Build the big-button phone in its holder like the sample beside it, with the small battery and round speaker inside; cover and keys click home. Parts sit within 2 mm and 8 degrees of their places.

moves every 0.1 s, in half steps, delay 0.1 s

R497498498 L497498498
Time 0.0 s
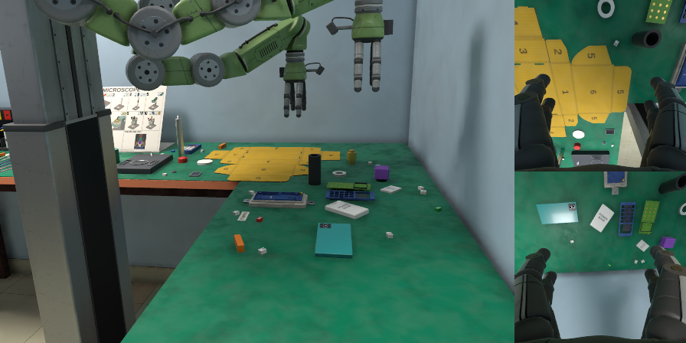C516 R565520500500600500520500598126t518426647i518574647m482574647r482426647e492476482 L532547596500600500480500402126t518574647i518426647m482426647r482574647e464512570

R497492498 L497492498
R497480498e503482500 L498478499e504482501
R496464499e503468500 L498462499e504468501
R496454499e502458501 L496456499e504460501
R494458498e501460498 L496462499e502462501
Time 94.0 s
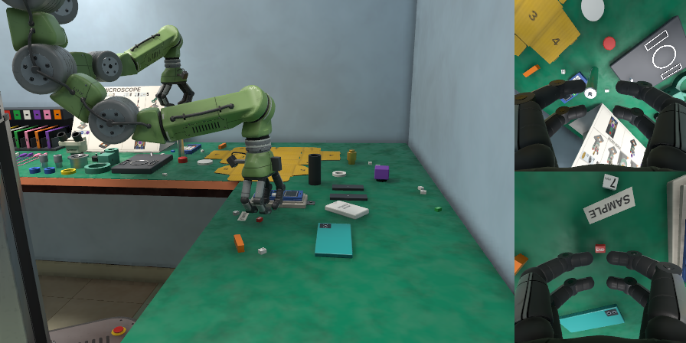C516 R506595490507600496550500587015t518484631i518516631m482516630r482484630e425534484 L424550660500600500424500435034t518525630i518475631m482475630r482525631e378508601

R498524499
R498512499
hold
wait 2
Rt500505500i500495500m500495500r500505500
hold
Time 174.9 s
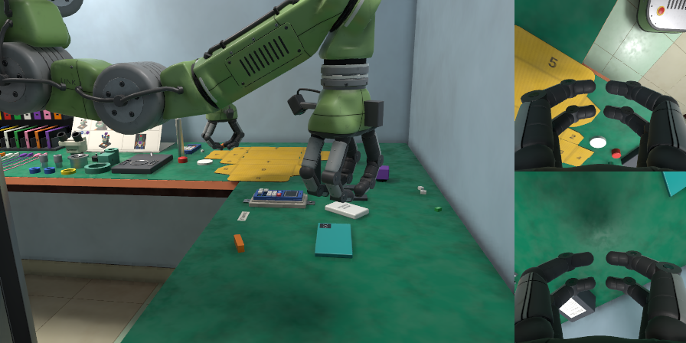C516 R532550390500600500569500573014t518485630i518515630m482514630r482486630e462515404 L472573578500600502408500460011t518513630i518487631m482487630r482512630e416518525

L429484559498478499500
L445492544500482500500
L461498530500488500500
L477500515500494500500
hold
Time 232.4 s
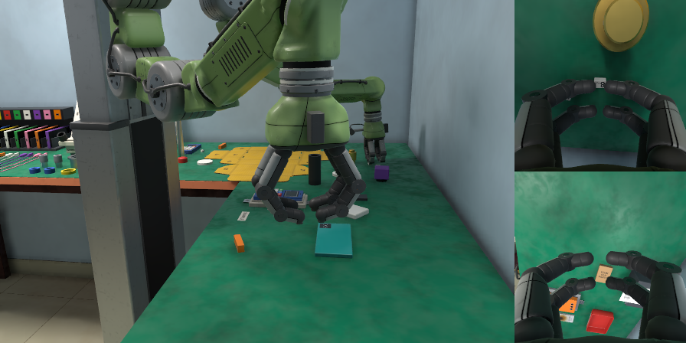C516 R518550371500600500599500511014t518485630i518515630m482514630r482486630e474515427 L603599616509600500505500600009t518512631i518487631m482489631r482511631e532523578

Lm500505500r500495500
Lt500498499i500503499m500502499r500498499
Lt500495498i500507498m500504497r500496497
Lm500504496
Lm500504497r500496497
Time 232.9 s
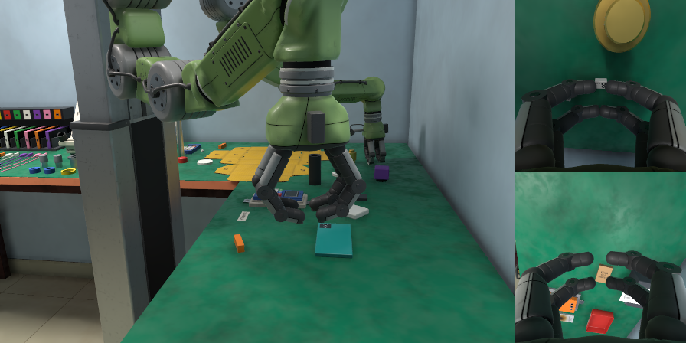C516 R519550371500600500599500511014t518485630i518515630m482514630r482486630e474515427 L603599616509600500505500600009t518513630i518488630m482493631r482506630e532523578

L498492501500502500500
L499480498i500506497
L499458492
L499438479
L502426451
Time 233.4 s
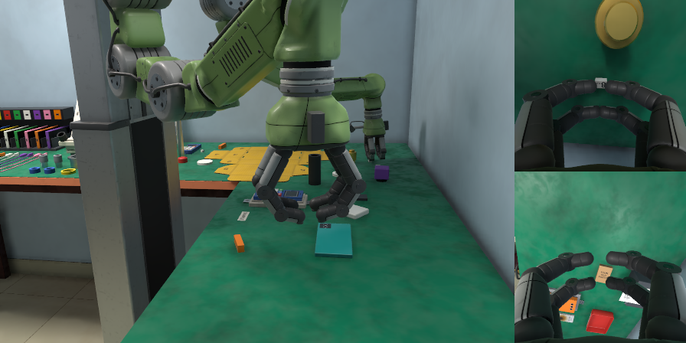C516 R519550371500600500599500511014t518485630i518515630m482514630r482486630e474515427 L603595615509600500505500600009t518513631i518488631m482494630r482506630e531522577

L502426421500502500500e486504460
L500440398500504500500
L498456386498504501500
L494472381498504501500
L489480381498504501500
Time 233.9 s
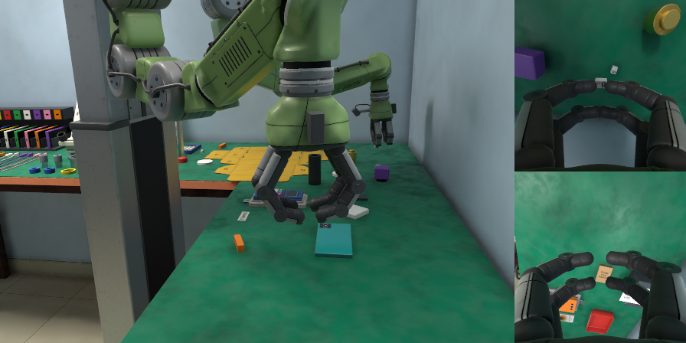C516 R518550371500600500599500511014t518485630i518515630m482514630r482486630e474515427 L604579595510600500507499600009t518513631i518488631m482494630r482506630e526523566

L484488378498504501500
L481494380498504501500
L474498380498504501500
L470502381498504501500
L467504382499506503500
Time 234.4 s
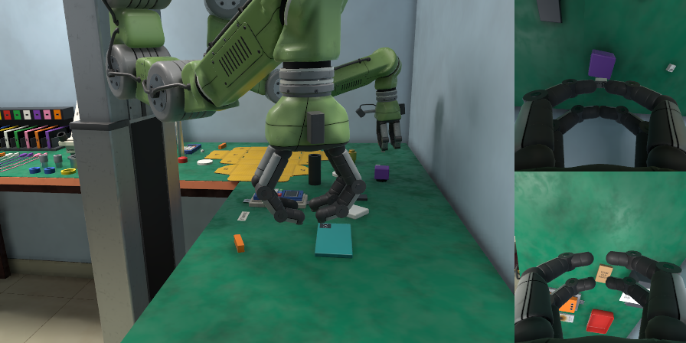C516 R518550371500600500599500511014t518485630i518515630m482514630r482486630e474515427 L600576563510600500511499599009t518513631i518488631m482494630r482506630e518525554

L464506386
L458510388498504501500
L455512391
L455512403498504501500
L460512419i500507496
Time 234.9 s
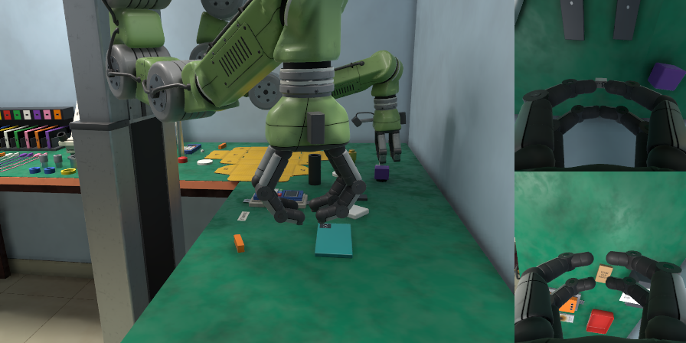C516 R518550371500600500599500511014t518485630i518515630m482514630r482486630e474515427 L590578533509600500514499599009t518513631i518488631m482494630r482506630e509527545

L468510439498502501500
L476508457498502501500
L486502478
hold
L498500501498500501500
